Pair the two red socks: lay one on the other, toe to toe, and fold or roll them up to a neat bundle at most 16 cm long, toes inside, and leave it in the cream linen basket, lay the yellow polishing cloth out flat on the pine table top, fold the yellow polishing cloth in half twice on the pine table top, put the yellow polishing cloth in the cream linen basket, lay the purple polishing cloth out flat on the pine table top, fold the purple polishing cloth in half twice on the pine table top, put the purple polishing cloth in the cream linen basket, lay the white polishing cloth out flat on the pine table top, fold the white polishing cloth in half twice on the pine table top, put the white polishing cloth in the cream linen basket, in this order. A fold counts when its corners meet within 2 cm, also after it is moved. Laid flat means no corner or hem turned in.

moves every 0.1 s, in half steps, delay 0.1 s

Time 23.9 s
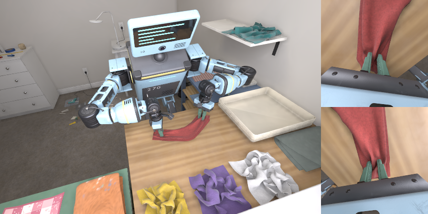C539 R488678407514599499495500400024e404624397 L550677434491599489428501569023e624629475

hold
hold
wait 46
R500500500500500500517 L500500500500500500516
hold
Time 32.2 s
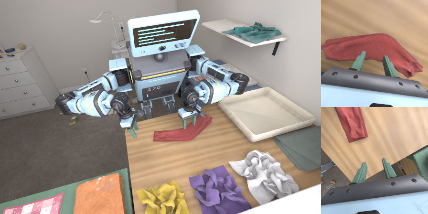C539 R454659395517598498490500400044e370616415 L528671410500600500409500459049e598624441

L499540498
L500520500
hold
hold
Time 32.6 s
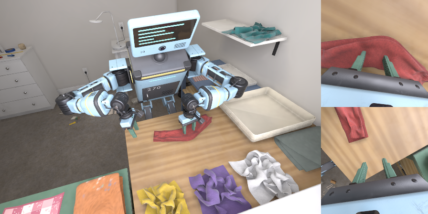C539 R454659395517598498490500400044e370616415 L528678410500600500409500459049e598627442

hold
hold
L500506500500500500490
L500506500500500500490
L500506500502500499490
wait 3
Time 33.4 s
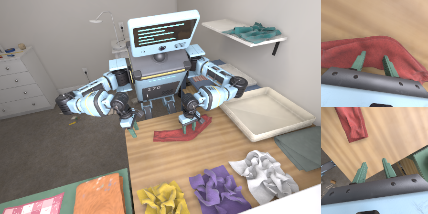C539 R454659395517598498490500400044e370616415 L528678410500600500409500459049e597627442

L501506502500502500490
L501506502500502500490
L502506501500500500490
L501506502502500499490
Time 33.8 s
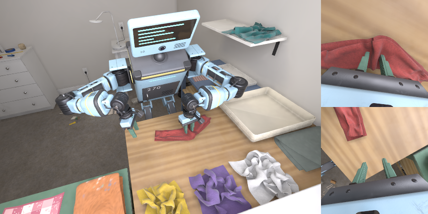C539 R454659395517598498490500400044e370616415 L528678410500600499409500459030e598627442

L500506500502500499490
L500506500500500500490
L502506499500500500494
L502506501500500500494
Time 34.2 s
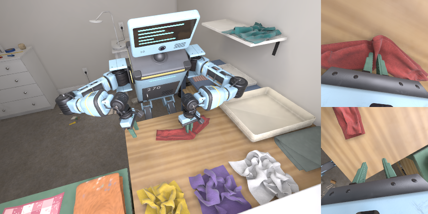C539 R454659395517598498490500400044e370616415 L528678410500600500409500459011e598627442

hold
hold
hold
L506484498497500497500e502484499
L512458497495500495500e506468500
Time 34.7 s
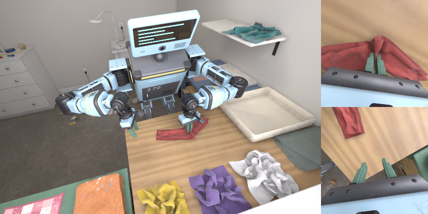C539 R454659395517598498490500400044e370616415 L528678410500600499409499460006e598628442

L514436496491500496500e509458502
L515424494488500495500
L516412491486500493500
L516406491485500492500
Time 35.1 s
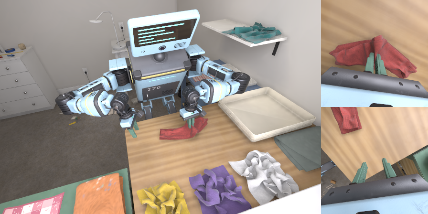C539 R454659395517598498490500400044e370616415 L530666409503600493408500460006e599619442

L516400491483500492500e504420507
L516396490481500491500e503406512
L516394490481498491500e501404518
L516398491483498492500e500414523
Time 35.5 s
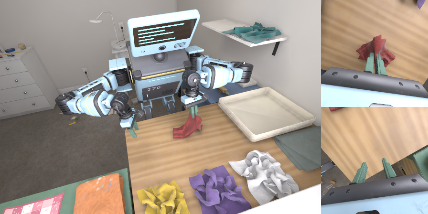C539 R454660395517599498490500400044e370616415 L534641407510597478408500460006e600599445

L514412492486500493500e499434521
L511438493490500494500e495456514
L505468495495500497500e500482506
L502490499
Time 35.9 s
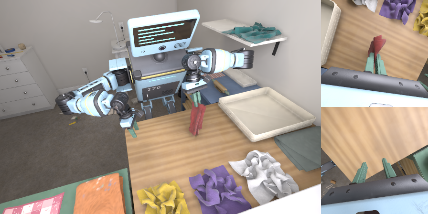C539 R454659395517598498490500400044e370616415 L537626405514594469409500459006e600589448

hold
hold
hold
hold
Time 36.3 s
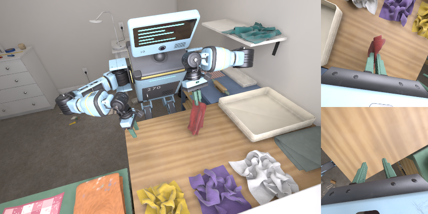C539 R454659395517598498490500400044e370616415 L537624405514594469409500460006e600588448

hold
hold
hold
hold
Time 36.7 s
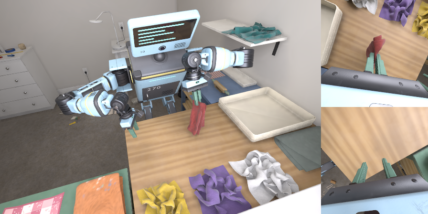C539 R454659395517598498490500400044e370616415 L537624405514594469409500460006e600588448

hold
L488522493499500498500
L472544487501500496500
L451550478505500486500e439490458
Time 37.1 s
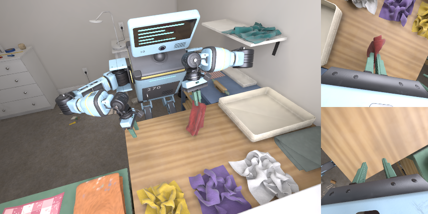C539 R454659395517599498490500400044e370616415 L535628404515594469409501460006e598590445

L438544471509500481500e415474453
L431544469507500481500e406484451
L434550470507500486500
L441560472504500491500
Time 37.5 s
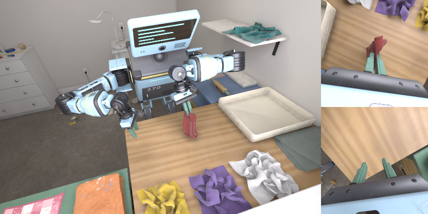C539 R454659395517599498490500400044e370616415 L524636399525593474409513460006e583587437

L446564475
L453558478
L465546485499500502500
L489530497496500509500
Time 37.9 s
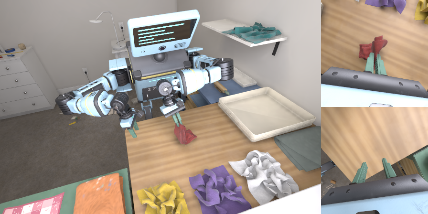C539 R454659395517599498490500400044e370616415 L512649394529592476410518460006e569593430

L514516507492500515500
L533510514489500522500e572508522
L538510517488500526500
Re500500500 L538512517489500528500e590532534
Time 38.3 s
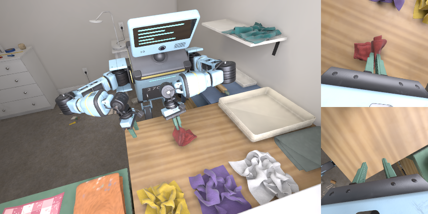C539 R454659395517598498490500400044e370616415 L513654394520594471409507459006e576597431

L536514517490500525500e582540536
L535520515490500523500
L531524514490500523500
L526528514490500523500
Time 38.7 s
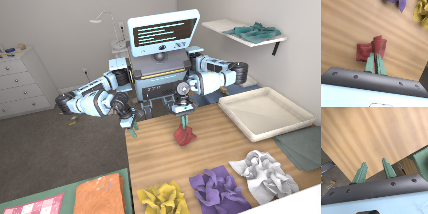C539 R454659395517598498490500400044e370615415 L522658398500593462410483460006e598606441

L524530512491500521500
L524534512491500521500
L523536510491500521500
L523536510491500519500
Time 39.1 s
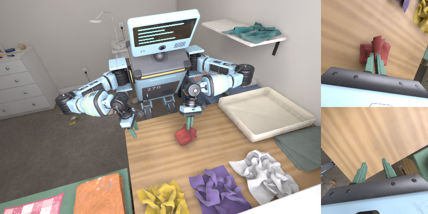C539 R454659395517598498490500400044e370615415 L527664400487589457413468461006e607613449

L522536511491500519500
L519532509493500519500
L517526508493500514500e530522544
L510514506496500509500e517510526
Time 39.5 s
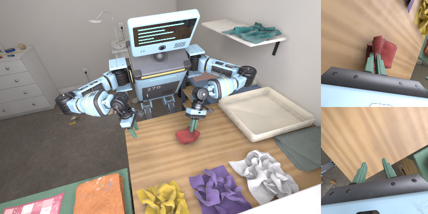C539 R454659395517598498490500400044e370615415 L532671402474583451419454464006e616622460

Le506500509
hold
hold
hold
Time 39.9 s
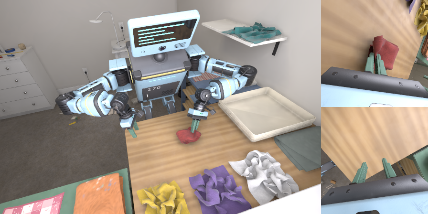C539 R454659395517598498490500400044e370616415 L533673403471581450421450465006e618622463

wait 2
L502500499500500500506
L504500501500500500518
L504500501
L507496502499500498507
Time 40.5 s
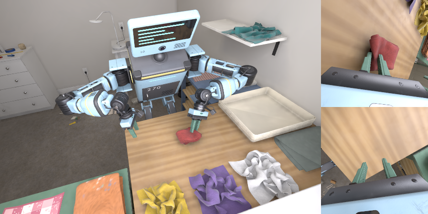C539 R454659395517598498490500400044e370616415 L533673403471582450421450464024e619622463

L516482506501500496500
L524466512504502491510
L526458514505508488500
L524456512505514486506
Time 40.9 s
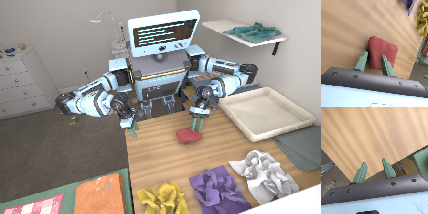C539 R454659395517598498490500400044e370616415 L536669405474583451419453464041e620619465

L510470506505522486500
L494486500505530486505
L486494495505534486500
L486496495505534486506e483482476
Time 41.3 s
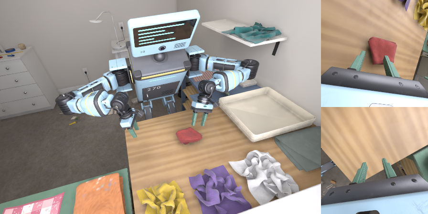C539 R454659395517598498490500400044e370616415 L539663406475587457410463477052e620614466

L486498495505534486500e483482476
L486496495503534487505e484486478
L486496495503534489500e481488476
L486498495503534489506
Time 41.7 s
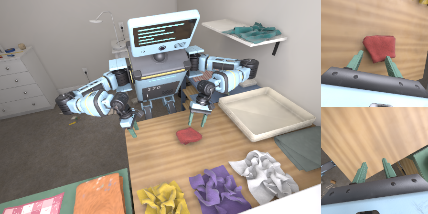C539 R454659395517598498490500400044e370615415 L536662405474591467404473500063e617610461

L486496495503534489500
L486494495503534487505
L486496495505534486500
L488496495505536486505
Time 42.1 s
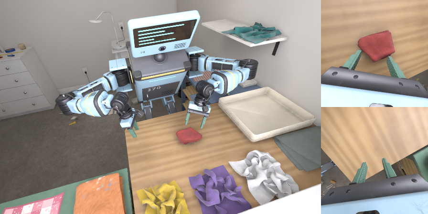C539 R454659395517599498490500400044e370616415 L533661404475594475405481524074e613608456

L488496495503534489500
L488496495503534489506
L488498495503534487500e472486474
L488498495503534487505e473482476
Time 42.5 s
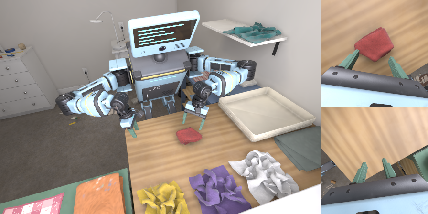C539 R454659395517599498490500400044e370616415 L530660403478596484413489548085e608607450

L488496495503534489500
L488496495505534488506
L488496495505534486500
L488496495503534487505
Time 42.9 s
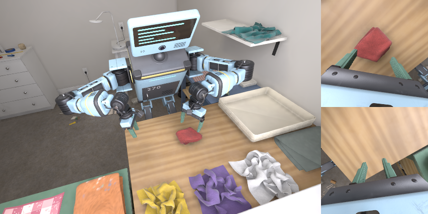C539 R454660395517599498490500400044e370615415 L527660402484598492428494569096e602604445

L490496492503534489500
L490494492503534489506
L488494495503534487500
L488496495503532487500
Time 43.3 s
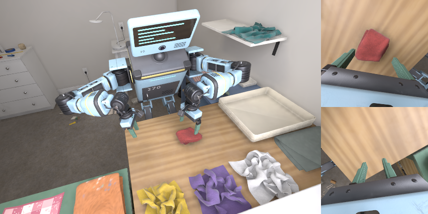C539 R454659395517599498490500400044e370615415 L525659401492600497448498585107e596603440

L492498494503528489500
L495498495502520493500
L498498499501510496500
hold
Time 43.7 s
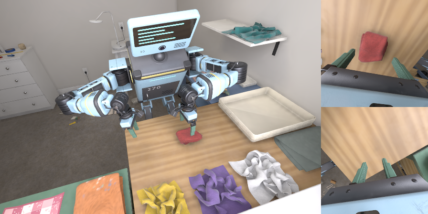C539 R454659395517599498490500400044e370615415 L523658400500600500466500594107e590602437

hold
L504520499e502502501
L505542497500496500500
L507556496
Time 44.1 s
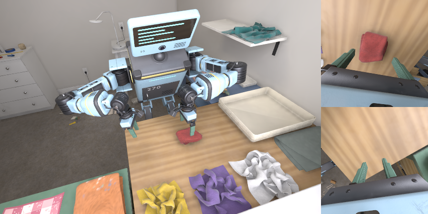C539 R454659395517598498490500400044e370615415 L523660399501600500467500594107e590603437

L506560498501496502500
L504554499
L502546499
L500540500
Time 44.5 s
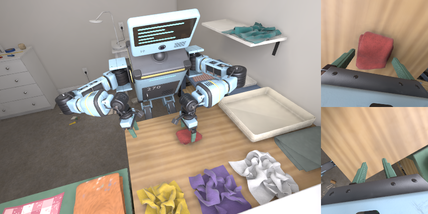C539 R454659395517599498490500400044e370615415 L524671399500600500465500594107e591608437

L500534500500500500484
L500520500
L500506500500502500471
hold
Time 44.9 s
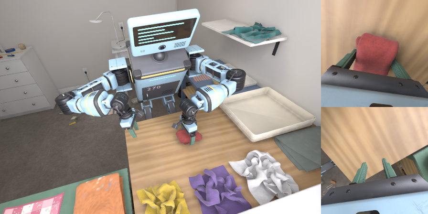C539 R454659395517598498490500400044e370615415 L524678399500600500465500594091e591613436

L500500500500500500490
L500500500500500500490
L500500500500500500490
L500500500500500500490
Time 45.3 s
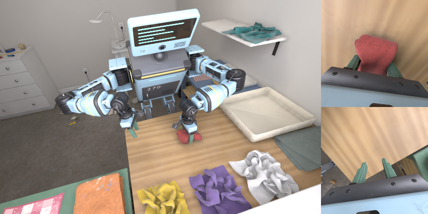C539 R454659395517598498490500400044e370615415 L524678399500600500466500594063e591613436

L500500500500500500490
L500500500500502500490
L500500500500502500490e499492498
L500500500500500500490
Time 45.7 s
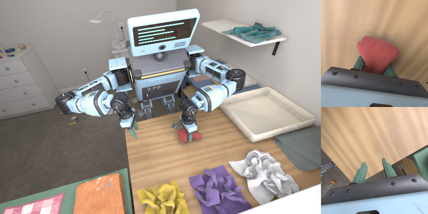C539 R454659395517598498490500400044e370615415 L524678399500600500466500594044e591613436

L500500500500500500490
L500500500498500501490
L500502500500500500490
L500502500500500500490
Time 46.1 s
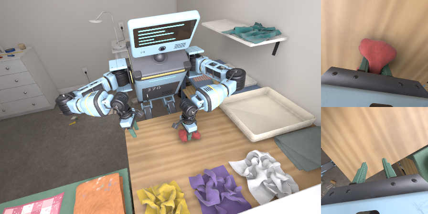C539 R454659395517598498490500400044e370616415 L524678399500600500466500594026e591611436

L500502500500500500490
L500502500500500500490
L500502500500500500491
L500502500500500500491
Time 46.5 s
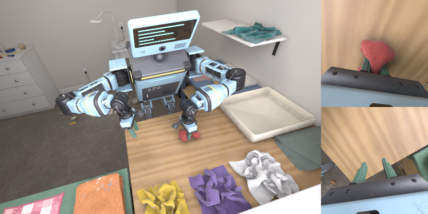C539 R454659395517598498490500400044e370616415 L524678399500600500466500594017e591612436

L500502500500500500491
L504492499
L513466501
L523436502
L536412503499498498500
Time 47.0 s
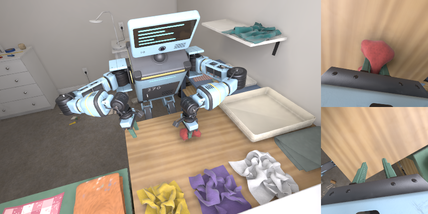C539 R454660395517598498490500400044e370616415 L526673399500600500466500594016e592610437

L552410502e536452532
L575428502500502500500e549462543
L594454504500506500500e558480553
L607478504502506499500e564498559
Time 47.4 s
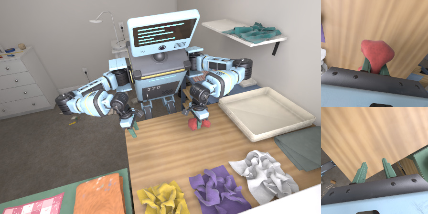C539 R454660395517598498490500400044e370616415 L542656400500600499468501595016e603601447

L613490503502506499500e560506560
L612496501500508500500e553510558
L604498501499508498500e544506554
L585498502499506498500
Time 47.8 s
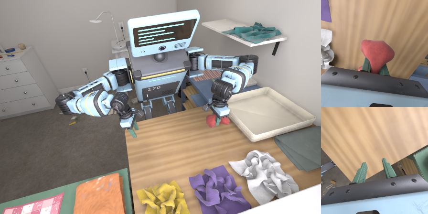C539 R454659395517598498490500400044e370616415 L564654400499600500472500596016e613602456

L560498500
L529498498500502500500
hold
hold
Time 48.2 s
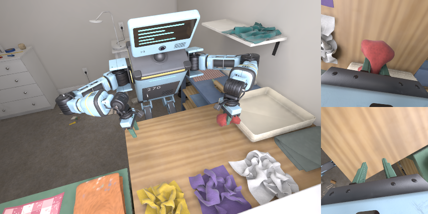C539 R454659395517598498490500400044e370616415 L574654400500600500474500597016e618603463

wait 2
L500500500
B499499500
B499497500
B499496500
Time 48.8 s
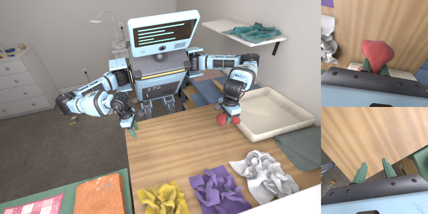C539 R454659395517599498490500400044e370616415 L574654400500600500474500597016e618603463

B499495500
B499494500
B499493500
B498492499
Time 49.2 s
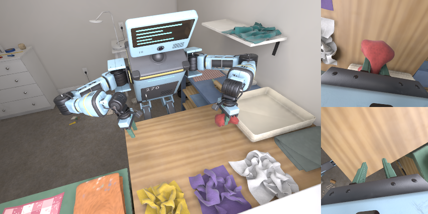C539 R451659395517599498490500400044e367616415 L571654400500600500474500597016e615603463

B498492499
B498491500
B498490500
B497490500
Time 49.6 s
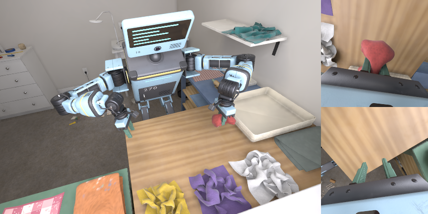C539 R447659395517599498490500401044e364616415 L567654400500600500474500597016e612603463

B497490500
B497490500
B498490499
B498490499
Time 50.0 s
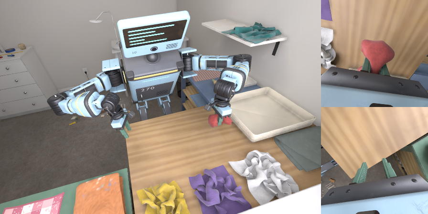C539 R443659395517598498490500401044e360616415 L563654400500600500474500597016e607603463

B498491500
B498492500
B498493500
B499494500
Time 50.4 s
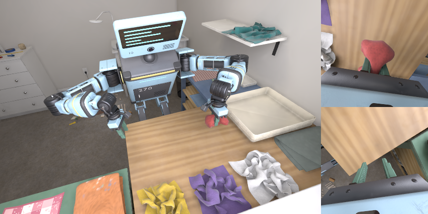C539 R439659395517598498490500401044e355616415 L559654399500600500474500597016e603603462

B499495500
B499496499
B499497500
hold
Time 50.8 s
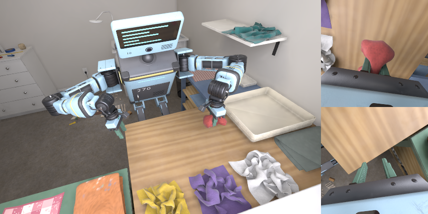C539 R436659395517598498490500401044e353616415 L556654399500600500475500597016e601603462

B500499500
B500498499
B499496500
B499495500
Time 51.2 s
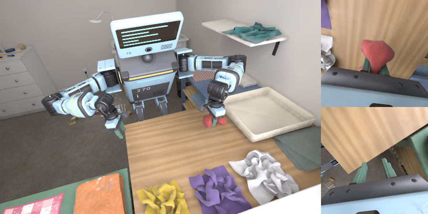C539 R436659395517599498490500401044e352616415 L556654399500600500475500597016e600603462

B498493500
B498492500
B498491500
B498491499
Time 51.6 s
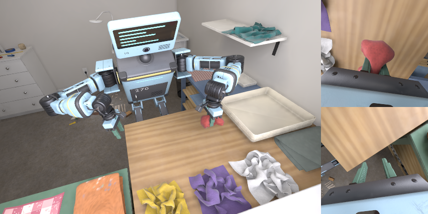C539 R432659395517598498490500401044e348616415 L552654399500600500474500597016e596603462

B498490499
B498490500
B497491500
B498492500
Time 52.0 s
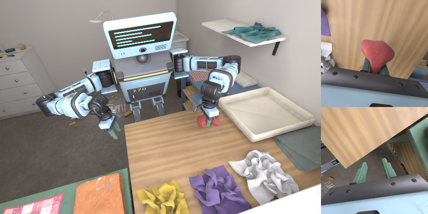C539 R428659395517598498490500401044e345616415 L548654399500600500475500597016e593603462

B498493500
B499494500
B499496500
hold
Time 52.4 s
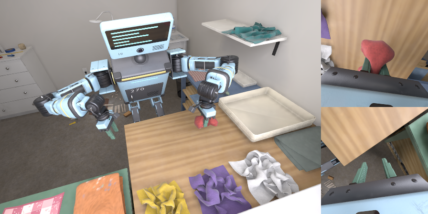C539 R425659395517598498490500401044e342616415 L545654399500600500475500597016e589603462

hold
hold
hold
hold
L527500507499500498500
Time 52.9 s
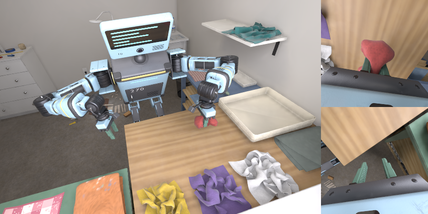C539 R425659395517598498490500401044e341616415 L545654399500600500475500597016e589603462

L558500513
L584500519499500496500
L599500523500502494500
L606500525500502494500e526502557
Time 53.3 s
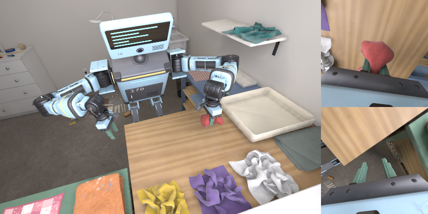C539 R425659395517598498490500401044e341616415 L556654401502600499474501597016e593604468

L606502525500500494500e523500556
L606500525500500494500
L607502527500500494500
L606500525500500494500
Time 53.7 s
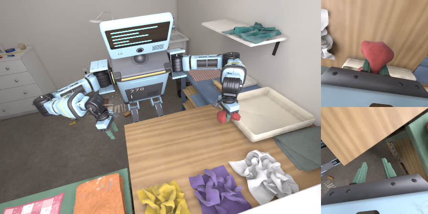C539 R425659395517598498490500401044e341616415 L579654406506600500475502597016e598605480

L606500525500502494500
L608500525498502494500
L606500525498500494500e506500529
L606500525500500494500e502498524
